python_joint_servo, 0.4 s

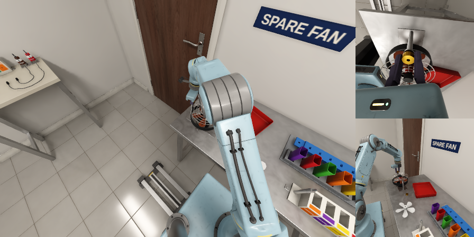R joints -66 47 -21 75 -1 72 94, 418 497 130, -1 1 -100, 95 30 -1, 25. Torso joints 485. Camera -8 232 661, 42 38 -83, 67 -74 0
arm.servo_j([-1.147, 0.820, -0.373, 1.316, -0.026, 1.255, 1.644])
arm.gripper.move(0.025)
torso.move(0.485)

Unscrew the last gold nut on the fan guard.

arm.servo_j([-1.054, 0.797, -0.179, 1.315, -0.175, 1.220, 1.058])
arm.gripper.move(0.000)
